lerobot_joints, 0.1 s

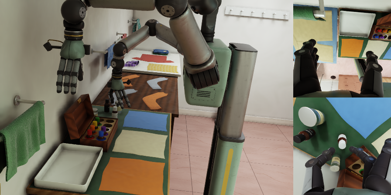R joints 111 45 -125 111 -65 6 17, 495 -255 109, 1 1 -100, -72 69 0, 37, tips 0 -28 145, 23 102 129, 0 27 146, -23 101 131. L joints -24 146 22 84 -80 51 -158, 522 424 423, 0 0 -100, 0 -100 0, 126, tips 0 76 145, 23 -74 147, 0 -74 147, -23 -74 147. Torso joints 740. Base. Camera 207 1389 733, 6 -94 -33, -99 -9 8
{"right_j1.pos": 110.7, "right_j2.pos": 44.6, "right_j3.pos": -125.4, "right_j4.pos": 110.6, "right_j5.pos": -65.0, "right_j6.pos": 6.2, "right_j7.pos": 17.0, "right_grip.pos": 29, "right_thumb_x.pos": 0.0, "right_thumb_y.pos": -27.9, "right_thumb_z.pos": 144.7, "right_index_x.pos": 23.0, "right_index_y.pos": 102.3, "right_index_z.pos": 129.4, "right_middle_x.pos": 0.0, "right_middle_y.pos": 26.6, "right_middle_z.pos": 146.0, "right_ring_x.pos": -23.0, "right_ring_y.pos": 101.1, "right_ring_z.pos": 130.6, "left_j1.pos": -24.0, "left_j2.pos": 146.2, "left_j3.pos": 21.9, "left_j4.pos": 83.9, "left_j5.pos": -80.2, "left_j6.pos": 50.8, "left_j7.pos": -157.9, "left_grip.pos": 100, "left_thumb_x.pos": 0.0, "left_thumb_y.pos": 75.7, "left_thumb_z.pos": 144.9, "left_index_x.pos": 23.0, "left_index_y.pos": -74.1, "left_index_z.pos": 146.5, "left_middle_x.pos": 0.0, "left_middle_y.pos": -74.1, "left_middle_z.pos": 146.5, "left_ring_x.pos": -23.0, "left_ring_y.pos": -74.1, "left_ring_z.pos": 146.5, "t1.pos": 740.3, "forward.pos": 0.0, "left.pos": 0.0, "turn_left.pos": 0.0}

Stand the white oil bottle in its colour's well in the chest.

{"right_j1.pos": 109.9, "right_j2.pos": 44.4, "right_j3.pos": -125.5, "right_j4.pos": 110.3, "right_j5.pos": -64.5, "right_j6.pos": 5.6, "right_j7.pos": 16.9, "right_grip.pos": 29, "right_thumb_x.pos": 0.0, "right_thumb_y.pos": -28.1, "right_thumb_z.pos": 144.6, "right_index_x.pos": 23.0, "right_index_y.pos": 101.7, "right_index_z.pos": 129.6, "right_middle_x.pos": 0.0, "right_middle_y.pos": 27.4, "right_middle_z.pos": 146.0, "right_ring_x.pos": -23.0, "right_ring_y.pos": 102.9, "right_ring_z.pos": 128.9, "left_j1.pos": -24.1, "left_j2.pos": 146.2, "left_j3.pos": 21.9, "left_j4.pos": 83.8, "left_j5.pos": -80.2, "left_j6.pos": 50.8, "left_j7.pos": -157.9, "left_grip.pos": 100, "left_thumb_x.pos": 0.0, "left_thumb_y.pos": 75.7, "left_thumb_z.pos": 144.9, "left_index_x.pos": 23.0, "left_index_y.pos": -74.1, "left_index_z.pos": 146.5, "left_middle_x.pos": 0.0, "left_middle_y.pos": -74.1, "left_middle_z.pos": 146.5, "left_ring_x.pos": -23.0, "left_ring_y.pos": -74.1, "left_ring_z.pos": 146.5, "t1.pos": 740.3, "forward.pos": 0.0, "left.pos": 0.0, "turn_left.pos": 0.0}
